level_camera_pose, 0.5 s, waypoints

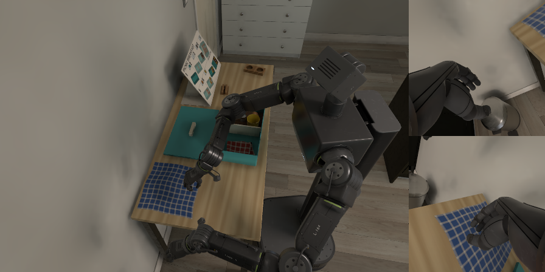R -125 1087 600, 0 100 0, -96 0 -28, 13, tips 13 27 104, 18 52 105, 3 52 105, -11 52 102, -23 54 92. L -175 1107 336, -2 100 0, 100 2 2, 40, tips 13 -13 104, 18 -66 105, 3 -65 105, -10 -66 102, -23 -68 92. Base. Camera 1229, -6 77 63, 100 7 0
R469772400500600500404500472013t500500500i500500500m500500500r500500500l500500500 L456777334498600500600502502040t500500500i500500500m500500500r500500500l500500500 B500500500

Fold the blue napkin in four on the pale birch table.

R469787400500600500404500472013i500499500m500500499 L456792334498600500600502502040
